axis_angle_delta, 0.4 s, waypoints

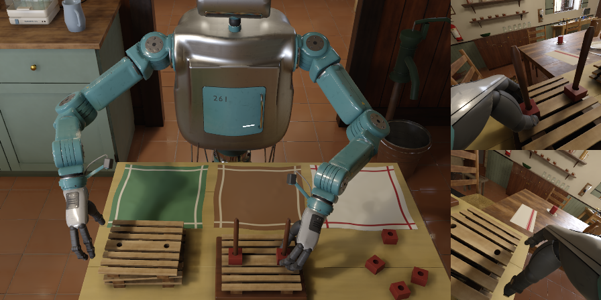R 633 -351 888, 1 25 -97, 100 -7 -1, 92, tips 15 -8 124, 21 97 127, 4 101 125. L 666 120 863, 0 -51 -86, -100 0 0, 30, tips 15 -24 124, 21 -69 125, 4 -69 125. Base. Camera 1398 -28 1779, -78 0 -62, 0 100 0

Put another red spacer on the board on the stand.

right position: 0.0 0.1 0.0; rotation: -0.33 -0.43 0.84 0.6; gripper: 9.2; thumb: 0.0 0.0 0.0; index: 0.0 0.2 -0.1; middle: 0.0 0.0 0.0
left position: 0.0 0.0 -0.4; gripper: 1.6; thumb: 0.0 -0.3 -0.1; index: 0.0 0.3 -0.1; middle: 0.0 0.2 -0.1
